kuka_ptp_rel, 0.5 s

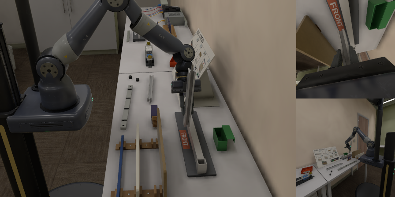R joints -1 52 76 -36 57 111, 579 -100 163, 2 -50 -87, 100 3 0, 22. Torso joints 586. Base. Camera 425 -1127 801, 0 87 -49, 100 -2 -4

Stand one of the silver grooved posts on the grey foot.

PTP_REL {A1 9.10, A2 7.23, A3 -7.46, A4 -13.47, A5 -0.33, A6 0.54}
GRIP(0.4)
